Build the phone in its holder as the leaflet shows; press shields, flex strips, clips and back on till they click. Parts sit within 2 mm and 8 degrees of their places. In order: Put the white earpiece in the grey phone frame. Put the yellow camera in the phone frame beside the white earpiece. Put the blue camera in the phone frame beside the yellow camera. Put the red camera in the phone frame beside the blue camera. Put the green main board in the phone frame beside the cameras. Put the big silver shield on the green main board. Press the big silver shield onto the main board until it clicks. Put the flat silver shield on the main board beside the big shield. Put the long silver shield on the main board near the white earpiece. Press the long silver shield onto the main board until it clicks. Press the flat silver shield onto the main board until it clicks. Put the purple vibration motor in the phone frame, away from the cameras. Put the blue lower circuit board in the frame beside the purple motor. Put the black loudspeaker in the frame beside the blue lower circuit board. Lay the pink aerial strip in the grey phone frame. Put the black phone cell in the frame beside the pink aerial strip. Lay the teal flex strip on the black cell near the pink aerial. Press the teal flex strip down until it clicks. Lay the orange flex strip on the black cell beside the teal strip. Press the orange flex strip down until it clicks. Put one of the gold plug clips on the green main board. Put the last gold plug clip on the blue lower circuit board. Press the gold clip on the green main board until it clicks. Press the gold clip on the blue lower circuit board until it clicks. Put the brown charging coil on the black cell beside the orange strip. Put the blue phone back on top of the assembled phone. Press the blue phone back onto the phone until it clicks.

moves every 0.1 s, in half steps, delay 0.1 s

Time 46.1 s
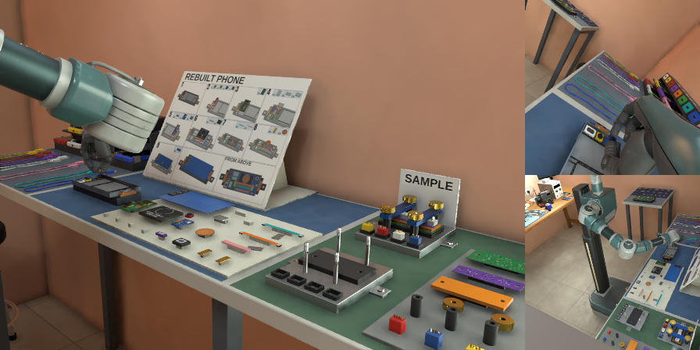C514 R401571539479597514428475565003t518533607i518557608m507545564r490541558l478541553e445522439

R498502501
hold
hold
R499502498
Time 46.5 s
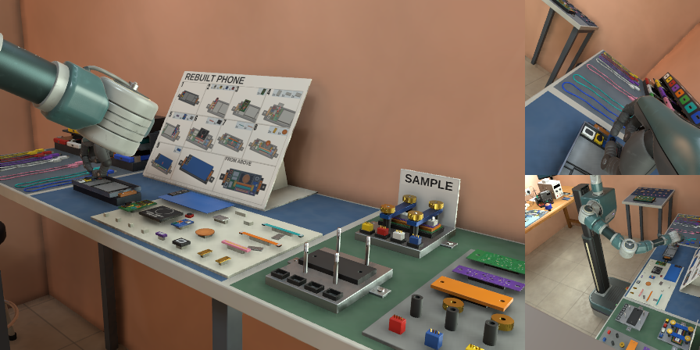C514 R400573541479597515429475565003t518533607i518557608m507545564r490541558l478541553e443523441

R501506498501498498500
R500510500
R498510499
R496508499
